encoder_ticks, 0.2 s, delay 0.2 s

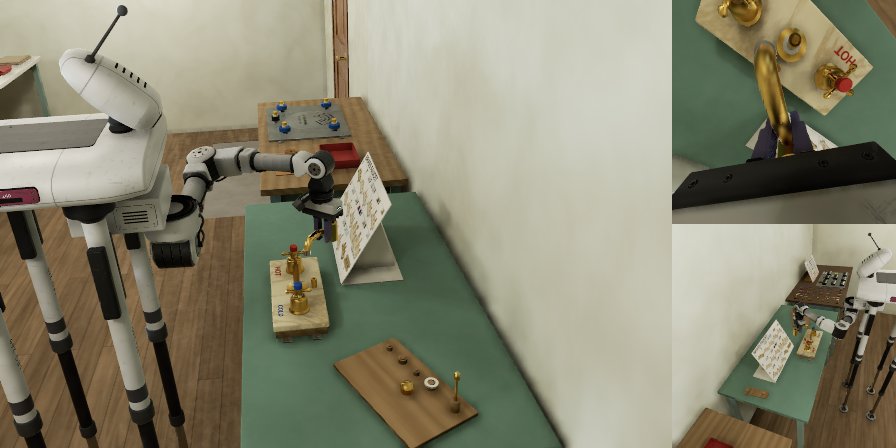R joints -86 99 79 117 78 95 -81, 622 187 184, 1 1 -100, -75 66 0, 19. Torso joints 673. Base. Camera 465 -1314 1027, 11 88 -47, 99 -14 -3
1074,3175,2950,3379,2931,3132,1125,19,673,0,0,2048

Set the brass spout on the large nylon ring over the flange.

1017,3162,2907,3474,2906,3152,1272,9,673,0,0,2048
